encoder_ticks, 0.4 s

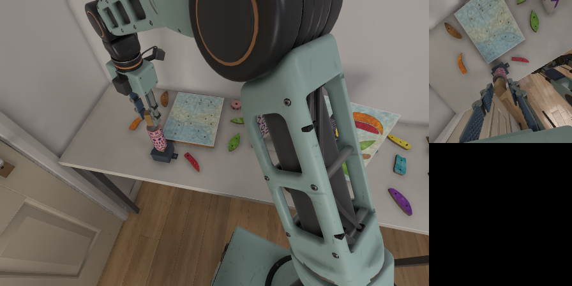R joints -55 38 14 79 -9 64 74, 274 519 236, -1 1 -100, -6 -100 0, 39. Torso joints 418. Base. Camera -17 165 721, 49 23 -84, 43 -90 0
1417,2478,2210,2948,1945,2778,2890,39,418,0,0,2048

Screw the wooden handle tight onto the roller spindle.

1493,2497,2333,2942,1858,2797,2363,39,418,0,0,2048
